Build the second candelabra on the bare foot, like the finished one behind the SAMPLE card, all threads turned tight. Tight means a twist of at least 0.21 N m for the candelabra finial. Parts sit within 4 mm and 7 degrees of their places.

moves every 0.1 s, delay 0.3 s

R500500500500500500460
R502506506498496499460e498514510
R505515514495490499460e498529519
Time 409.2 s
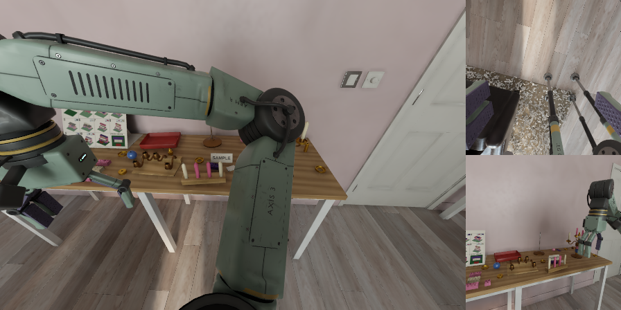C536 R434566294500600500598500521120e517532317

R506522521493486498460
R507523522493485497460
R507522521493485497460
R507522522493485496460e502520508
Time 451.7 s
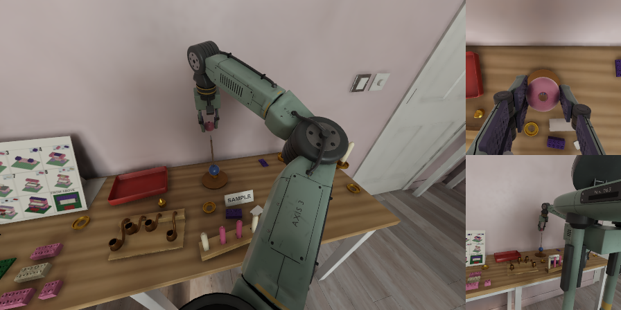C536 R477569392494595530598500521039e539544314

R501506498
R500508500
R499512500e502502500
R500517500e504504499
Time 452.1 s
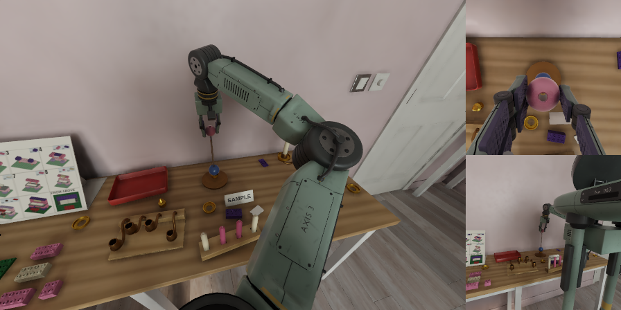C536 R479571387493595529598500521039e544546312

R501522500501500500507e508509499
R501529500507500501500e518516494
R501536500514500503500e528521487
R501539499518500504500e532525483
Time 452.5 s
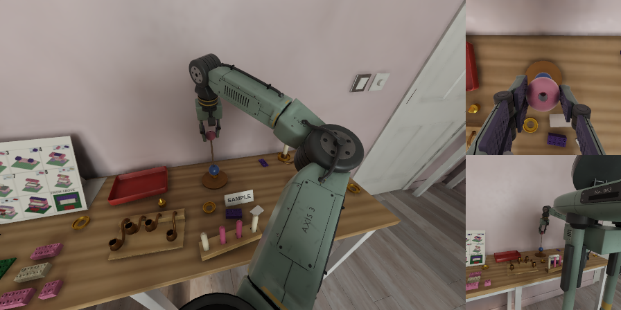C536 R478577387494595529598500521039e545547312

R501540499517500505500e530526483
R500538499510500503500e519522490
R500537499e510520497
R500536499e505518501
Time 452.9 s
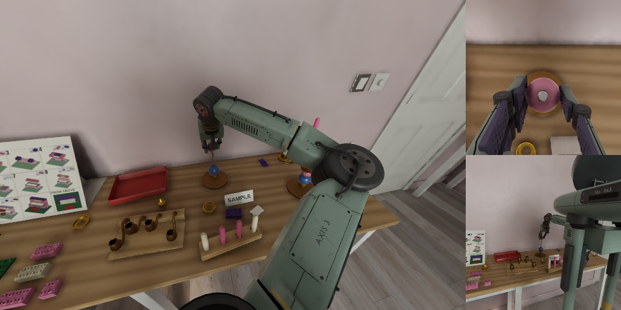C536 R479592387491587548598499521040e555555307

R500534500e503516502
R500524500e502510501
R500514500
hold
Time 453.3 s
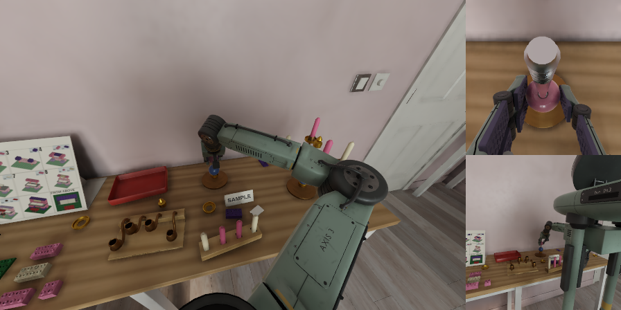C536 R479608387489584553598500521040e561564305

R500501499
hold
hold
R500500500500500500520
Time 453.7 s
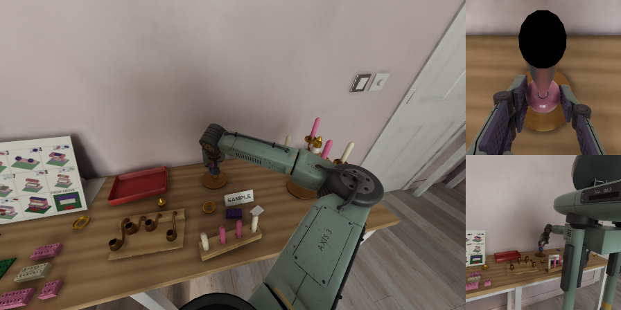C536 R479614387489584553598500521040e561567305

hold
hold
hold
hold
hold
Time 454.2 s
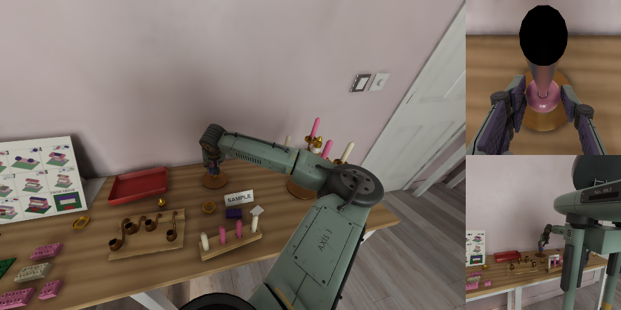C536 R479614387489584553598500521048e561567305

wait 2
R503489487
R506478475500499500500
R509468475499498500500e512484481
R510464484498495500524e508483484
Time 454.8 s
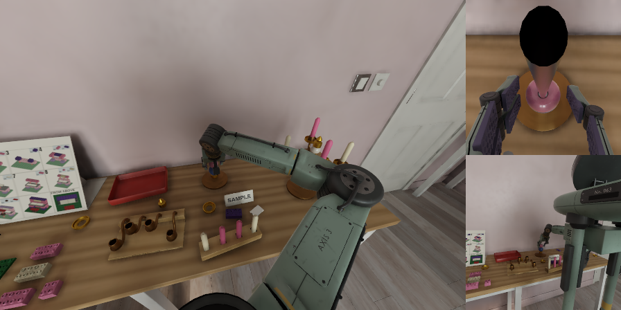C536 R479614387489584553598500521060e561567305

R510459494496490499500
R511455503495486498500
R512454508494484498500
R513455510494484498500e491487505
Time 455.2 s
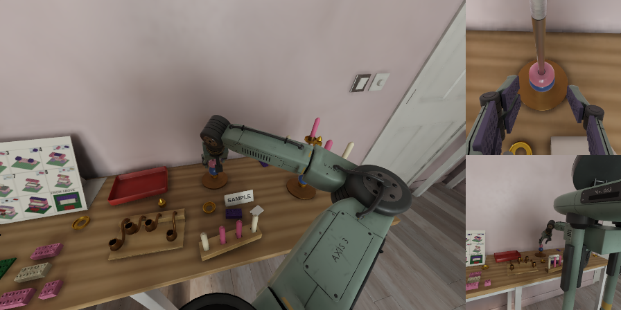C536 R482602378487584552597500524061e566562298

R517456512494484497500
R522460515495484496500
R528469519495483496500
R534478522496483496500
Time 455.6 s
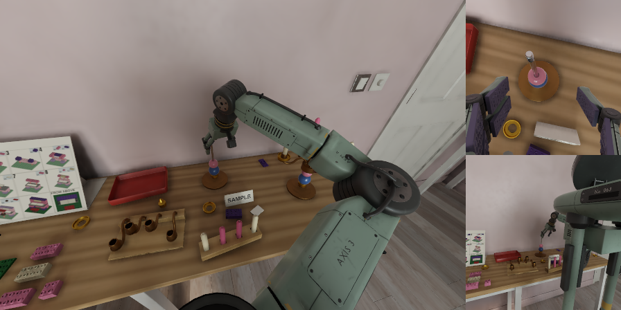C536 R487582380479589541589500545084e564557298

R535492523496485496500e488497511
R534503523497486496500e488499512
R527510518498489496500e491502510
R518513512499493497500e495503507
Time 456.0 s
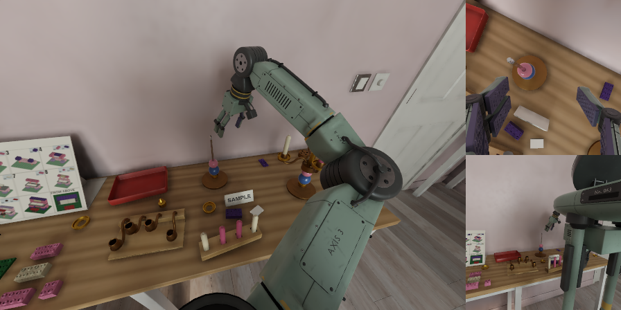C536 R501568388474593527573501568084e557553305

R509508506499496498500e498503502
R503503502500499499500
hold
hold
